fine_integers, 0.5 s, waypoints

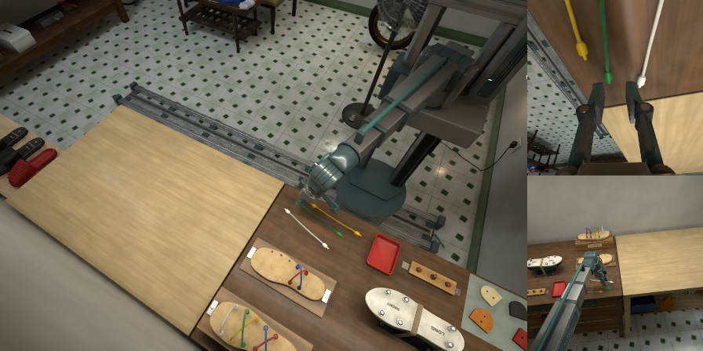R 656 -204 65, -2 -23 -97, 99 -15 2, 26. Base. Camera 1109 -62 947, -45 -31 -84, -55 84 -1
65608,-20405,6502,22522,19384,-2411,2557,0,0,0

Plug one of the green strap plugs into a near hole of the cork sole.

64602,-20649,4708,22479,19289,-2722,2557,-8,0,1
